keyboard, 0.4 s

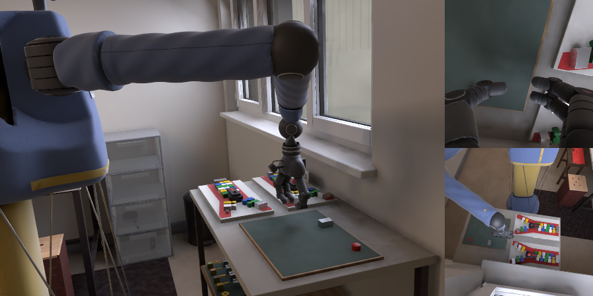R 201 479 1234, -1 100 1, -37 -1 93, 42, tips 0 -33 159, 15 31 160, -15 32 160. Camera 537, -2 21 98, 100 7 0

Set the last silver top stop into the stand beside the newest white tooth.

> d64 f7 s62 e5
